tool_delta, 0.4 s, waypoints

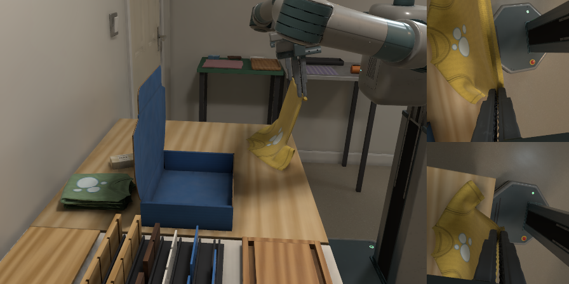R 295 329 1475, 20 98 -1, 98 -20 -5, 5. L 285 329 1249, 19 98 -1, 98 -19 -5, 3. Base. Camera 557, 1 37 93, 100 -3 0

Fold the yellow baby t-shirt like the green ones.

R500516453500500500502 L501517453500500500498 B500500500
